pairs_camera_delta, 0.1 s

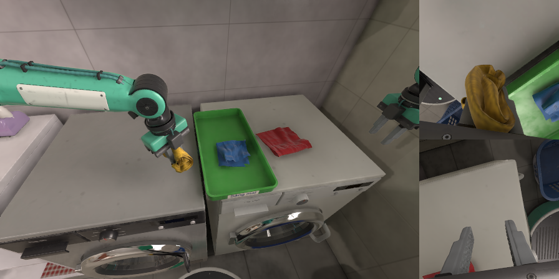R 548 -13 543, 0 70 71, 8 71 -70, 40. L -97 53 500, 13 69 72, 65 -61 46, 17. Base. Head 0 45. Camera 510, 0 -71 -71

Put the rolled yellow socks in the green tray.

R: position x=+0 y=+0 z=+0 | L: position x=+52 y=+3 z=+1 rotation rx=+1.9 ry=+9.5 rz=+7.5 grip=-2 | base forward=+0 left=+0 turn_left=+0.0
